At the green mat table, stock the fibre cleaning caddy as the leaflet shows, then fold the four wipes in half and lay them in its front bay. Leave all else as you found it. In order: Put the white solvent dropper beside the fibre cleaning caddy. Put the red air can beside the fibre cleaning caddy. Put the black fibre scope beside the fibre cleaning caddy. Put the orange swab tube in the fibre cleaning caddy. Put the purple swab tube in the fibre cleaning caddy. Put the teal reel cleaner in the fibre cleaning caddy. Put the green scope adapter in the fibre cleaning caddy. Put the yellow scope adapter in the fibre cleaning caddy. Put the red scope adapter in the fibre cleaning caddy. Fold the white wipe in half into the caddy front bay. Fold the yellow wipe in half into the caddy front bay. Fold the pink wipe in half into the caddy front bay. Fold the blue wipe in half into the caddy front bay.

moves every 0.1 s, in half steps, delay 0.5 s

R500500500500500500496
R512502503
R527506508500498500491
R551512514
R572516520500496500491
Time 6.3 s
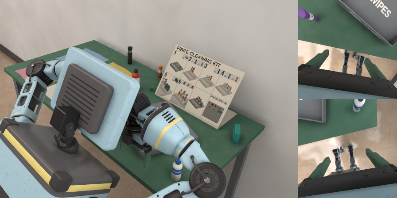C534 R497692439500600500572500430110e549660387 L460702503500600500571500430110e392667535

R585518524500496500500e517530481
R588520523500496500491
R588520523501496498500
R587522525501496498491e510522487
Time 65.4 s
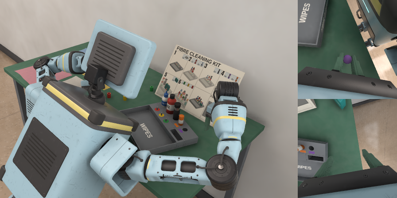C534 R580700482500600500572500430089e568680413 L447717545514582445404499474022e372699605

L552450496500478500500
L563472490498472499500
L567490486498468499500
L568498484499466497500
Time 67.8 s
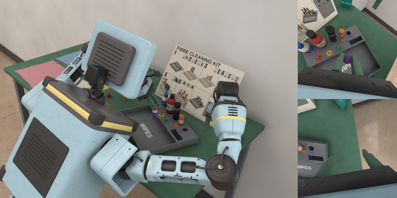C534 R580700482500600500572500430089e568680413 L524700522556582487476500403022e445665588

L578504501500492500500
L570510515
L556514522e521516483
L532520516
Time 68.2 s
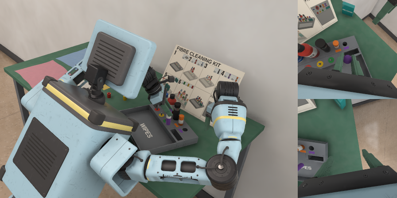C534 R580700482500600500572500430089e568680413 L540700513557582494489500401022e457662575

L512524507
L502516501
hold
hold
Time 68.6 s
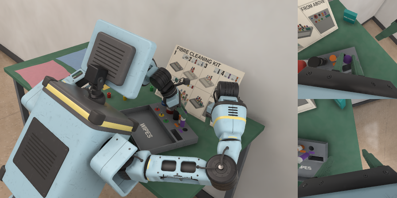C534 R580700482500600500572500430089e568680413 L555702515557582496492500400022e465666567

L500502500
hold
L500506500
L501508498
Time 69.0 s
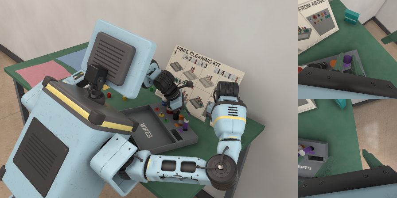C534 R580700482500600500572500430089e568680413 L557705516558582496492501400022e466667568

L501510498
L499510497
L498510499
L500510500
L502510501
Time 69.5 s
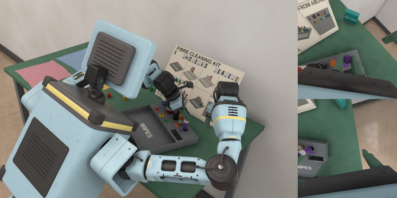C534 R580700482500600500572500430089e568680413 L557706516558582496492501400022e466668568

L500510500
L500508500
L500508500
L500510500
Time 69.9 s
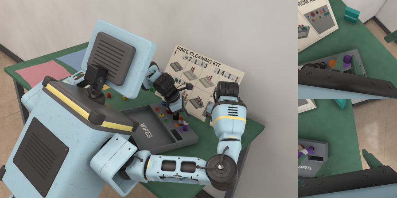C534 R580700482500600500572500430089e568680413 L557709516558582496492500400022e466669568

L500512500
L500510500
L500510500
L500510500
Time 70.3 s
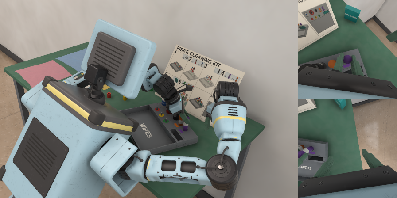C534 R580700482500600500572500430089e568680413 L557711516558582496492501400022e466670568

L500510500
L500510500
L500510500
L500508500
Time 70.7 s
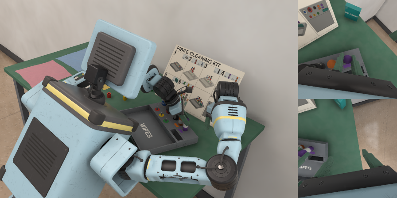C534 R580700482500600500572500430089e568680413 L557713516558582496492500400022e466671569

L500500500
hold
hold
hold
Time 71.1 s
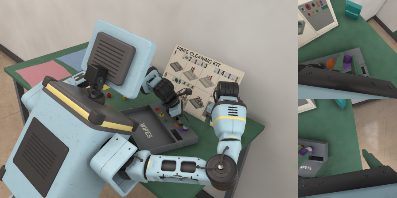C534 R580700482500600500572500430089e568680413 L557715516558582496492501400022e467672569

hold
hold
L500500500500500500510
L500500500500500500506
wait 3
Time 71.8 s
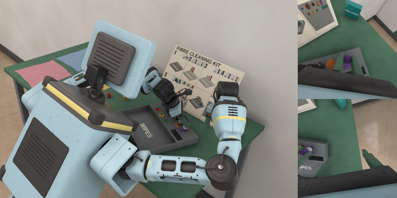C534 R580700482500600500572500430089e568680413 L557715516558582496492501400022e467672569

hold
R507502505500506500500 L495488498
R514502513500514500503 L487474494
R523504521500522500500 L475460491
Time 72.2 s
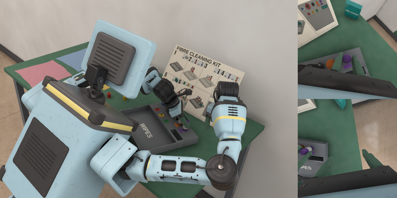C534 R580700482500600500572500430089e568680413 L557715516558582496492501400028e467672569

R529504528500528500500 L465452491500498500506
R533506530500530500500 L452456490
R533506530500530500503 L440468491500500500510
R535506530500532500500 L434478497500502500500e464474528
R535504530501532498500 L432488505499504502500e462480531
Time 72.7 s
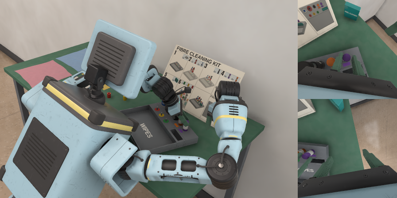C534 R582700483500600500567500425092e568680414 L555712515558582496492501400028e466671569

R532504531501532498500 L432494516499506502500e459490539
R533506530501532498503 L435498524500508500500
R534506532500530500500 L438500532500508500500
R536508533500530500500 L441502535499510502503
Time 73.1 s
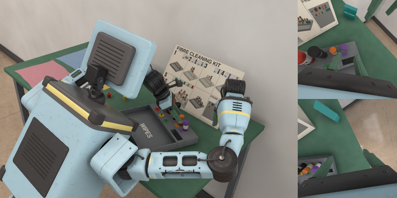C534 R589702490499600500548500412095e570679421 L543703513558581496492501400039e461665572

R538510534500532500500 L442502538499510502500
R537512536501532498500 L442504538499510502504e441512546
R538516538499532497500 L442504538499510502500
R539518541498530499503 L443504536499510502500
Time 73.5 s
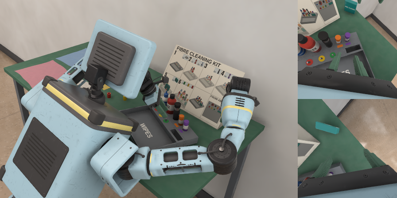C534 R597703498499600500522500403098e571678431 L527702518558581493487500401039e449663584

R539520541500528500500 L446504533500510500500
R535520539501524498500 L452502529500510500500
R528518530501518498500 L464500522
R519514521501512498500 L476502516501504503500
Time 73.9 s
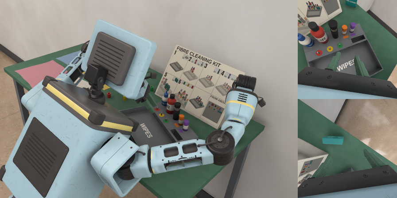C534 R606706505500600500498500400098e571677441 L514702526557581488479500402043e436666594

R510506511501508498500 L489502506
hold
L500500500
hold
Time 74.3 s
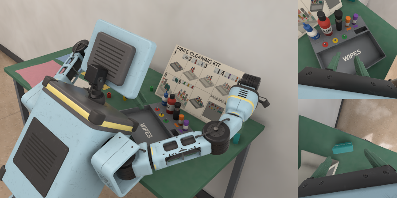C534 R612709513500600500481500402101e570677452 L505702532556581484473500404043e427670600

R500502500
R500510500
R502520501500500500497
R502532501
R499540502500498500495e507514490
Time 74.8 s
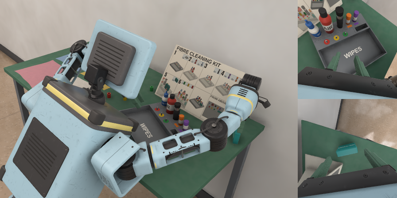C534 R614711515500600500476500403101e569678456 L502703534555582484472500404043e424671601

R500542500e506512487
R499536502502500501497
R500528500
R500518500
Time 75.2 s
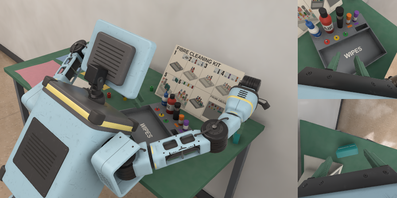C534 R614714515500600500476500403098e569679456 L502703534555582484472500404043e424671601

R500510500
R500502500500498500500
hold
hold
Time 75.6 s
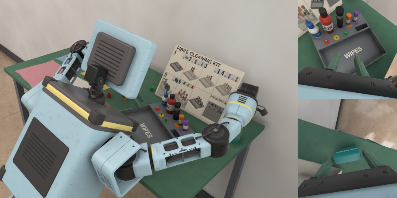C534 R614723516500600500477500403090e571683453 L503703534555582484472500404043e424671601

R500500500500500500460
R500500500500500500460
R499500502500500500460
R500500500500500500460
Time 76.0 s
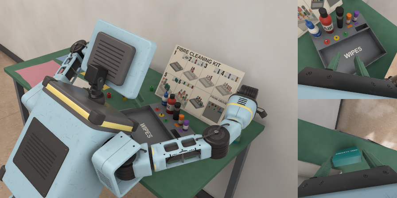C534 R614724515500600500477500403090e571683453 L503703534555582484472500404043e424671601

R500500500500500500490
R500500500500500500490
R500500500500500500490
hold
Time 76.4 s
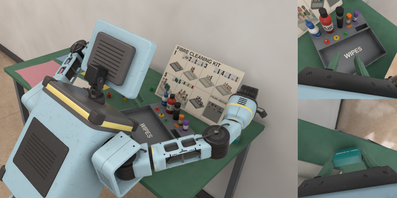C534 R614724516500600500477500403076e571683453 L503703534555582484472500404043e424671601

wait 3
R498486499
R497468497
R490446493
R481434488500498500500
R466440478500492500500
R449456471499486502500
R439474465499482502500
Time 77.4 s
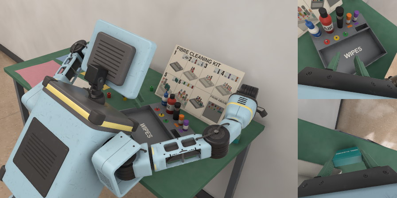C534 R614722515500600500477500403076e571683453 L503703534555582484472500404043e424671601

R435490465500480500500
R431498463499478502500
R430498465499478502500
R428498464499478502500e497502446
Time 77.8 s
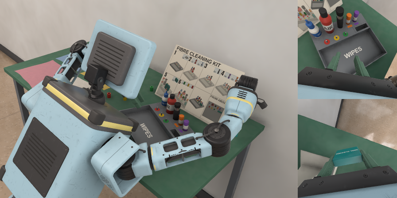C534 R608710512500600501482501402076e570678449 L503703534555582484472500404043e424671601

R429498462499478502500e495500447
R429496462499480502500
R430498465499480502500
R429498467499478502500
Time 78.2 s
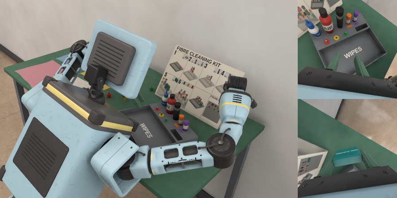C534 R594707504500600500497500400076e571678436 L503703534555582484472500404043e424671601

R428498471499478502500
R427500483499480502500
R424502499499480502500
R428502521499482502500e501484522
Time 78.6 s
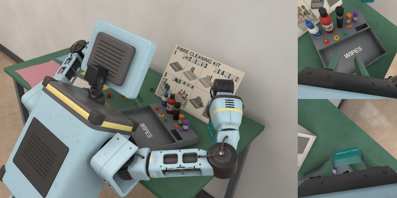C534 R577706495500600500515500401076e570679423 L503703534555582484472500404043e424671601

R435504539500486500500e503480543
R444504552500492500500e504480556
R450506559499494502500e503482563
R460512557502494501500
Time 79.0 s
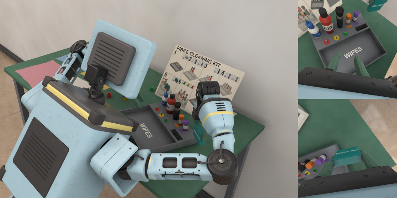C534 R561706491500600500530500405076e569680419 L503703534555582484472500404043e424671601

R467520545
R481524524500498500500
R494524508
R499516502
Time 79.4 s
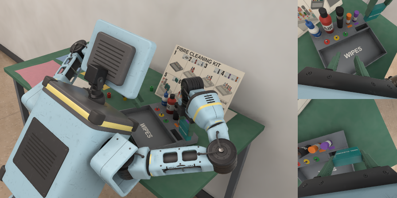C534 R549707500500600499537499407076e570676427 L503703534555582484472500404043e424671601

hold
hold
hold
hold
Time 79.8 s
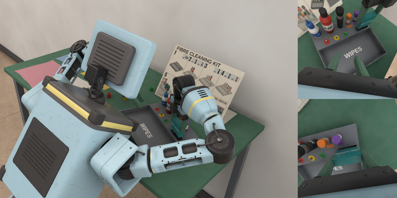C534 R543712508500600499540499408076e571676438 L503703534555582484472500404043e424671601

R501502498
R498504499
R498506499
R498506499
R498508499
R500508500
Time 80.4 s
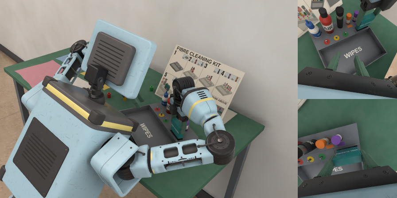C534 R543713508500600500540500408076e571676438 L503703534555582484472500404043e424671601

R500508500
R500508500
R500508500
R500508500
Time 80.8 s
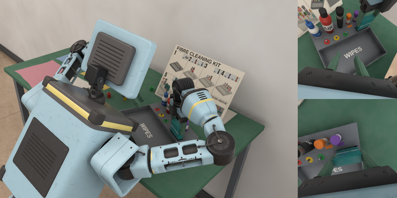C534 R543715507500600499540499408076e571677437 L503703534555582484472500404043e424671601

R500508500
R500508500
R500508500
R500508500
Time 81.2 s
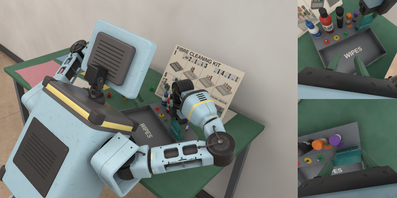C534 R543716508500600500540500408076e571678437 L503703534555582484472500404043e424671601

R500508500
R500508500
R500508500
R500508500
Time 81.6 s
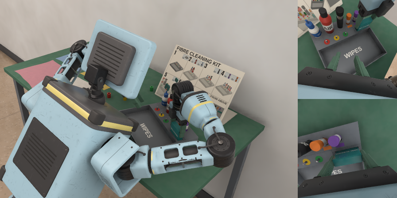C534 R543718508500600499540499408076e571679437 L503703534555582484472500404043e424671601

R500508500
R501508498
R501508498
R500508500
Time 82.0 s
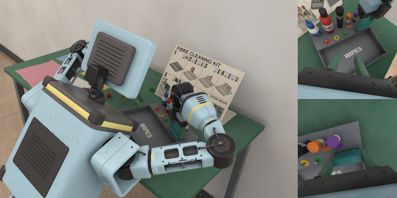C534 R543720508500600500540500408076e572680437 L503703534555582484472500404043e424671601

R500500500
hold
hold
hold
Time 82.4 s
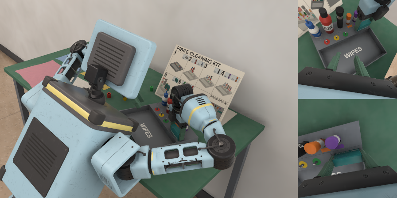C534 R543722507500600500540500408076e572680437 L503703534555582484472500404043e424671601

hold
hold
R500500500500500500512
hold
hold
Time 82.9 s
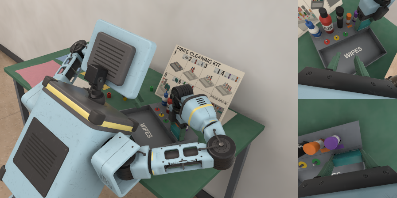C534 R543722507500600500540500408076e572681437 L503703534555582484472500404043e424671601

hold
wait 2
R499492502 L496500518
R499480502 L494502539501500503500
R500466500 L489502565501498507500
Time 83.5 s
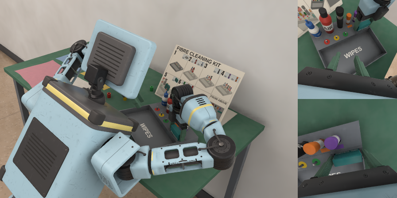C534 R543722507500600500540500408088e572681437 L503703534555582484472500404043e424671601

R500458500 L485502583503498508500
R501454498500498500500 L484502591503498508500
R502454495500496500496 L483504593501498507500
R509462484500494500500 L484502591501498507500e453512508
R516470474500490500493 L486502592502498510500
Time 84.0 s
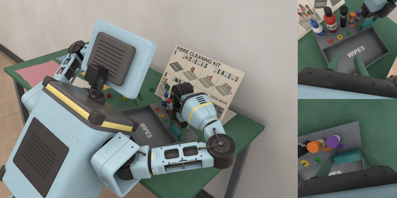C534 R543719507500600500540500408088e572680437 L502703540554583484472500404043e421673603

R519480467500486500500 L489504591503500508500
R520490465500484500496 L492508593503498508500
R520494463500482500500 L501512592503498508500
R521494461500482500495 L513518591502498510500
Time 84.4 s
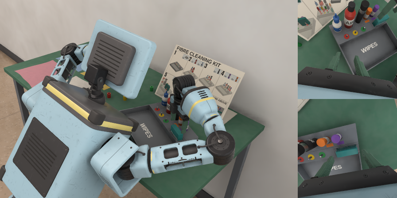C534 R544709506500600500542500409084e571676437 L498704560549586486474500404043e410678606

R522494464500484500500e495504461 L524522585503498508500e520506500
R522496464500484500496 L533528580503500508500e533506499
R520494463498484499500 L541532575503500508500e545506498
R520494463497484501496 L551536568504498506500e553506495
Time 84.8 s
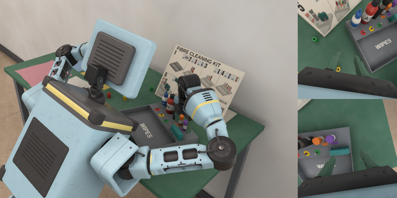C534 R548705499500600500551500414075e571677431 L496705580544589488474500403043e402681608

R519496467499484502500 L551534559505498504500
R517496470500486500500 L546532550502500505500
R512496477500490500500 L538524538
R509498484500494500500 L526514525502500501500
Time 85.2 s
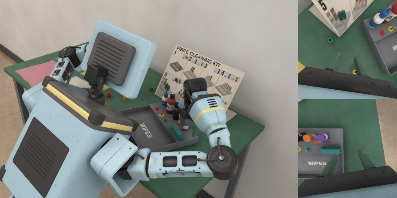C534 R553704491500600501562500422066e570679422 L501710599538592489474499403043e406684608

L512506512
R501500498500500500497 L503502503
R500500500500500500497
hold
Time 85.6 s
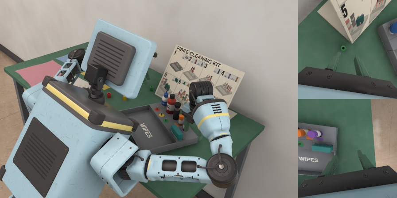C534 R557703484499600500571501429062e568681414 L512718612533594490474499403043e420686606

hold
R500500500500500500497
hold
hold
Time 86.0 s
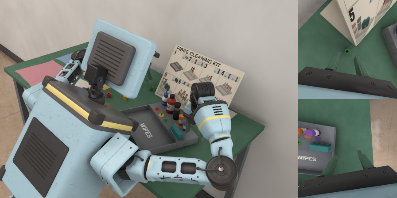C534 R557703483499600500572501430062e568681413 L514719613533594491475500403043e421686606

L503504499500500500497
L504512500500500500495
L509520500
L512526499
L510528498499498502500
L510528498499498502496
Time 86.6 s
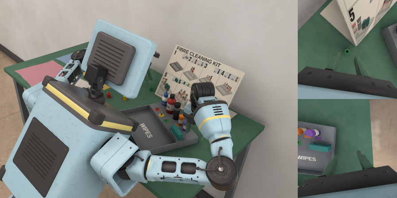C534 R557703483499600500572501430059e568681413 L514719613533594491475500403043e421686606

L510526498
L507522499
L505516498e504500500
L505512498
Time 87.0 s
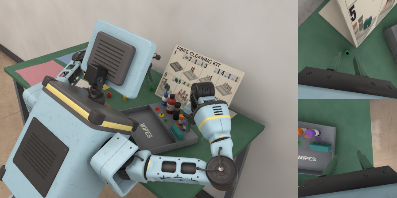C534 R557703483499600500572501430059e568681413 L516723613533594491475500403038e423688606

hold
hold
hold
L500500500502500501466
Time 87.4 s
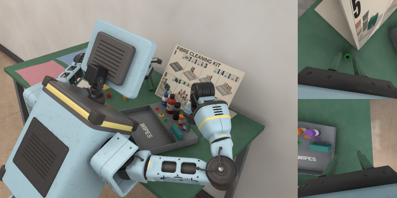C534 R557703483499600500572501431059e568681413 L518729613533594491475499403034e424691605

hold
L500500500500500500500
hold
hold
hold
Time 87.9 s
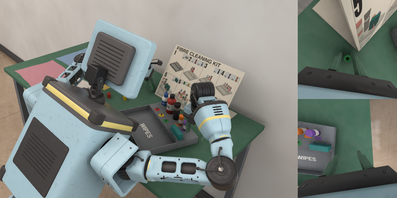C534 R557703483499600500572501430059e568681413 L518730612533594491475500403034e425691605

hold
hold
L496486500
L489470500
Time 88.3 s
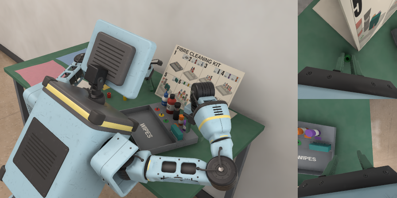C534 R557703483499600500572501430059e568681413 L518730613533594492475500403019e425691605

L484448497
L480436491500498500500
L478438475500494500500
L478450455500488500500e478470501
L483468440500484500500e480474500
L487484431500484500500e485482500
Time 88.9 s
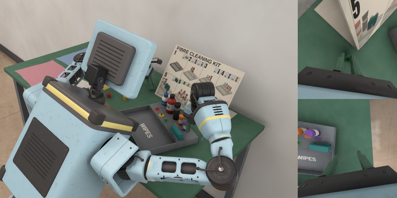C534 R557703483499600500572501431059e568682413 L517726612533594492475500403019e423688605

L488496427497482501500e494490499
L489496425498482499500e495484498
L489498425500482500500e502486496
L491496426500482500500e509488495
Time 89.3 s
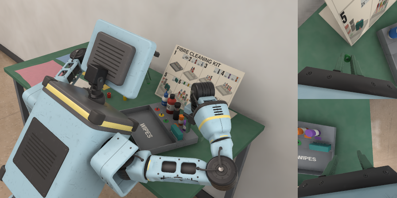C534 R557703483499600500572501431059e568681413 L512713605534594494482501402019e419682606

L493498427498482499500e515480491
L495498426498482499500e520478489
L498498425500482500500
L504498425500482500500
